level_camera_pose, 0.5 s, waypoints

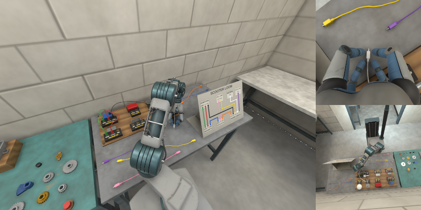R 121 664 539, -5 93 -37, -62 26 74, 33, tips 0 -26 157, 26 0 157, 0 26 158, -26 0 158. Base. Head -28 42. Camera 1554, 0 67 74, 100 0 0
R530666385495593463438526574033t500500500i500500500m500500500r500500500 B500500500 E500500

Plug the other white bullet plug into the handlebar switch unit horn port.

R530671383493593463442526577032t500501500i499500500r501500500
